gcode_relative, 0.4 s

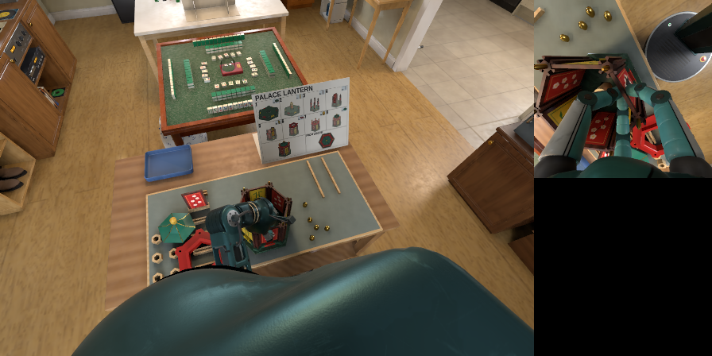R 313 -217 163, -9 -23 -97, -16 96 -21, 1, tips 0 -7 152, 11 6 153, -6 3 152. Base. Head -37 57. Camera 86 -42 893, 43 -33 -84, -60 -80 0

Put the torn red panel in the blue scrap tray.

G91 G1 X-0.3 Y0.0 Z20.0 A0.0 B0.0 C0.0 S7.0
M100 (index) 1.1 0.5 0.6
